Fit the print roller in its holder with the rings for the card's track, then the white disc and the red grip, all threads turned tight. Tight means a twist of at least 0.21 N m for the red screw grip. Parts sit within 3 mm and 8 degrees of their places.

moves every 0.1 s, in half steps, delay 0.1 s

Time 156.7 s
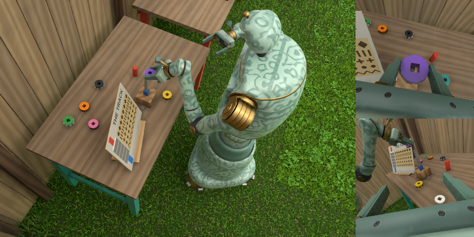C562 R569809526417510445446513583110e669807508 L486800472431564532543501590055e550814408

L485512506
L495518504
L500524500
L502526499
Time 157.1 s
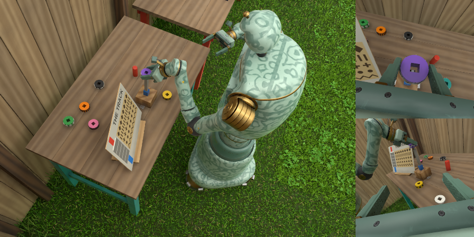C562 R569809526417510445446513583110e669807508 L484804473430564532543501590055e548814405

L502530499
L500534500
L500548500
L502562499
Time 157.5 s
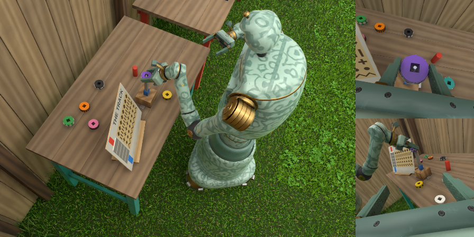C562 R569809526417510445446513583110e669807508 L484810473430564532543501591055e549815402

L502578499
L502584499e510510462
L501582498
L501572498
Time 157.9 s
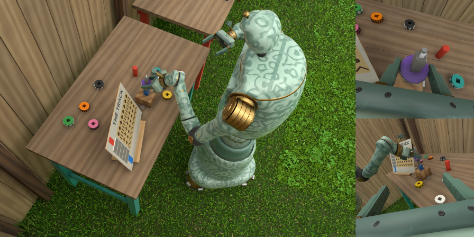C562 R569809526417510445446513583110e669807508 L484828473430564532542501591055e550817393

L502550499
L500526500
L500510500
L500504500500500500525
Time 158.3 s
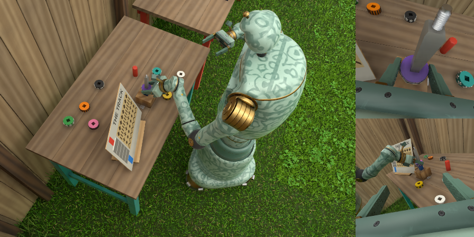C562 R569809526417510445446513583110e669807508 L484835473430564532542501591055e550817390

hold
hold
hold
hold
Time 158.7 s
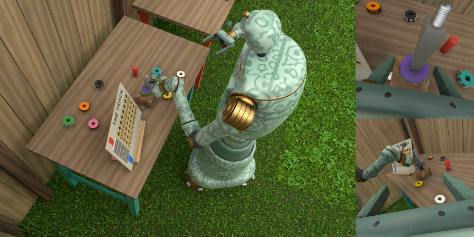C562 R569809526417510445446513583110e669807508 L484836473430564532542501591080e550817390

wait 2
L502500499
hold
L515490494500502500500
L534476486500504500500
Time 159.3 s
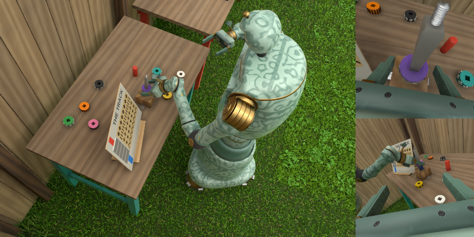C562 R569809526417510445446513583110e669807508 L485835473431564533543500590080e551817390

L558472484500510500500
L575478485500520500500
L581496492500528500500
L579514499500532500500
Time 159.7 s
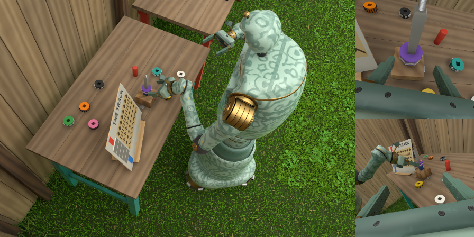C562 R569809526417510445446513583110e669807508 L499831470435564541554501584080e556819382

L570530505499534498500
L565540511499536498500e498492449
L557554517500536500500e492490458
L546564522500534500500e483490469
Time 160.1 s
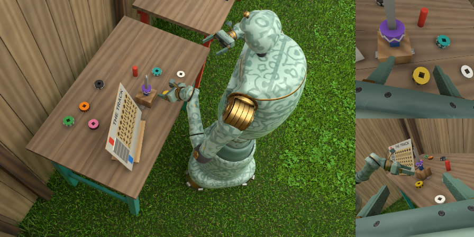C562 R569809526417510445446513583110e669807508 L513839472447564556573501568080e556818372

L527564523500526500500
L508558523499518498500
L500540515501510498500
L498516507
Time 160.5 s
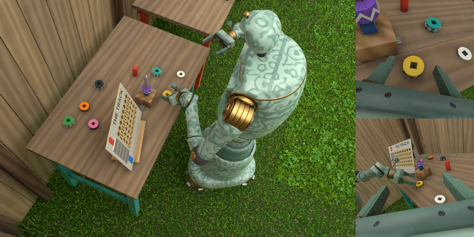C562 R569809526417510445446513583110e669807508 L516850476455565562581500558080e553817370

L501502502500502500500
hold
L500500500
L497508505
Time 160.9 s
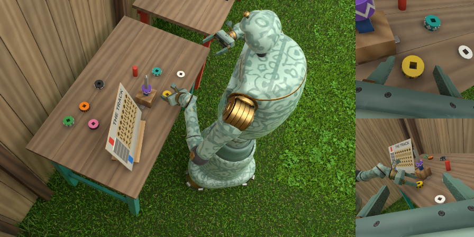C562 R569809526417510445446513583110e669807508 L516851477456565563582500557080e552816371

L491520513
L488528516
L489532513
L494526508
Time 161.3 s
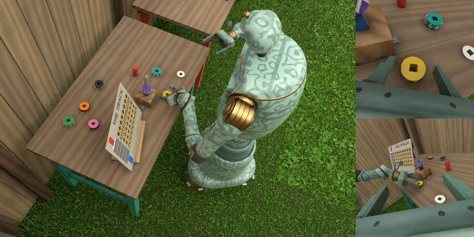C562 R569809526417510445446513583110e669807508 L514856479456565563582500557080e551817373

L499516502
L500508500
hold
hold
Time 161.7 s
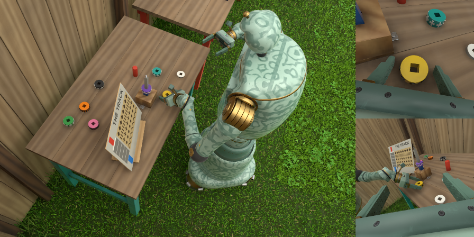C562 R569809526417510445446513583110e669807508 L513859480456564563582500557080e551817374

L500500500500500500462
hold
hold
hold
